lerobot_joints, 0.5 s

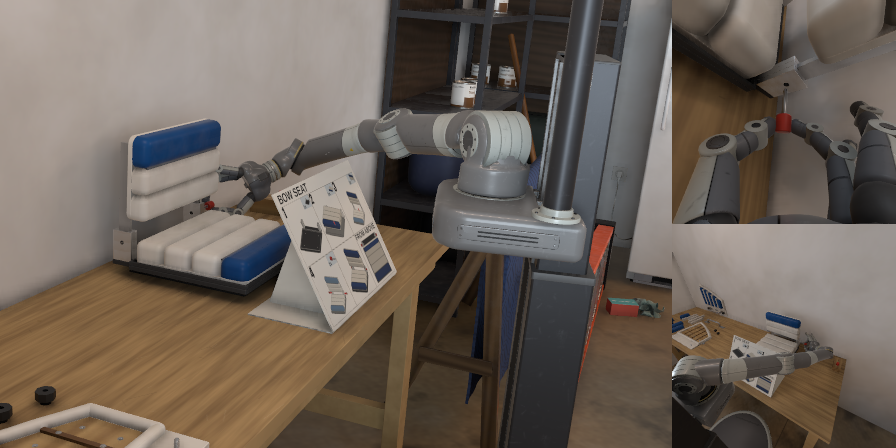R joints 61 95 55 32 -12 77 -100, 762 -391 84, 71 57 -42, 57 -10 82, 14, tips 0 -21 175, 30 95 176, 0 17 177, -30 98 176. Torso joints 766. Base. Camera 139 1715 679, 13 -95 -28, -99 -15 7
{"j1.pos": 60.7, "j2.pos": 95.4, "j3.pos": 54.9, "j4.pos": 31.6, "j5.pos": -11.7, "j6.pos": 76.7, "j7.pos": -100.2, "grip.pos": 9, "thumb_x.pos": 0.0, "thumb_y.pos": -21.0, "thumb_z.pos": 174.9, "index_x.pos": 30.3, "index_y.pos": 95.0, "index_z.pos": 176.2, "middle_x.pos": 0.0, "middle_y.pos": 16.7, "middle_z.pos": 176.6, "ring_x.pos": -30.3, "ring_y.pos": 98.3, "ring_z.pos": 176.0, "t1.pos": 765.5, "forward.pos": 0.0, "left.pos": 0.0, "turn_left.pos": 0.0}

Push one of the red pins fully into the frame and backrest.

{"j1.pos": 57.2, "j2.pos": 95.1, "j3.pos": 52.3, "j4.pos": 27.7, "j5.pos": -12.9, "j6.pos": 79.6, "j7.pos": -94.4, "grip.pos": 0, "thumb_x.pos": 0.0, "thumb_y.pos": 0.2, "thumb_z.pos": 166.1, "index_x.pos": 30.3, "index_y.pos": 95.0, "index_z.pos": 176.3, "middle_x.pos": 0.0, "middle_y.pos": -15.4, "middle_z.pos": 159.6, "ring_x.pos": -30.3, "ring_y.pos": 108.8, "ring_z.pos": 169.5, "t1.pos": 765.3, "forward.pos": -0.3, "left.pos": 0.0, "turn_left.pos": -0.1}
